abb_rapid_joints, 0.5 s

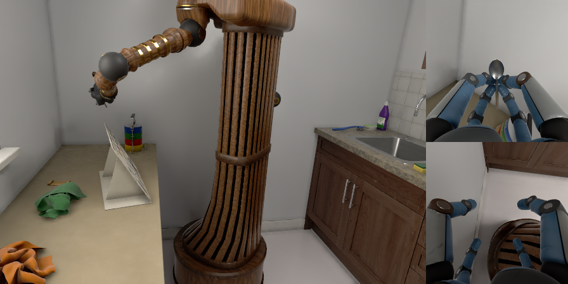R joints -54 -41 5 96 4 -90 -49, 39 -339 651, -37 -43 -83, -20 90 -38, 126, tips 0 -73 179, 73 0 179, 0 73 179, -73 0 179. L joints 89 73 -122 119 130 14 90, 691 322 1164, 88 -43 -21, 1 -43 90, 11, tips 0 15 177, 15 -1 177, 1 -16 178, -15 1 177. Torso joints 541. Base. Camera -817 1411 1447, 52 -80 -30, -83 -55 5
T_ROB_R: MoveAbsJ [-54.4,-40.8,4.9,96.0,3.6,-89.6,-48.6], vmax, fine, tool0;
T_ROB_R: g_MoveTo 126.3;
T_ROB_R: Set_thumb [0.0,-72.9,179.2];
T_ROB_R: Set_index [72.5,-0.1,179.0];
T_ROB_R: Set_middle [0.3,73.0,179.2];
T_ROB_R: Set_ring [-72.7,-0.2,179.2];
T_ROB_L: MoveAbsJ [89.1,73.3,-121.6,119.1,129.6,14.0,90.3], vmax, fine, tool0;
T_ROB_L: g_MoveTo 11.2;
T_ROB_L: Set_thumb [0.0,15.0,177.0];
T_ROB_L: Set_index [15.5,-1.2,177.4];
T_ROB_L: Set_middle [0.7,-15.7,177.8];
T_ROB_L: Set_ring [-15.2,0.7,177.2];
Set_torso [541.1];
Set_base [0.0,0.0,0.0];

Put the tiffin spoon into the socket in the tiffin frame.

T_ROB_R: MoveAbsJ [-54.4,-40.9,4.9,96.1,3.6,-89.6,-48.5], vmax, fine, tool0;
T_ROB_R: g_MoveTo 126.1;
T_ROB_R: Set_index [72.4,-0.1,179.1];
T_ROB_R: Set_middle [0.3,73.0,179.3];
T_ROB_R: Set_ring [-72.6,-0.2,179.3];
T_ROB_L: MoveAbsJ [77.1,77.3,-132.0,133.4,148.0,45.4,81.8], vmax, fine, tool0;
T_ROB_L: g_MoveTo 0.0;
T_ROB_L: Set_thumb [2.0,8.9,173.3];
T_ROB_L: Set_index [6.6,5.7,172.5];
T_ROB_L: Set_middle [-5.9,-7.5,172.9];
T_ROB_L: Set_ring [-8.1,-5.9,173.2];
Set_base [0.1,0.0,0.0];
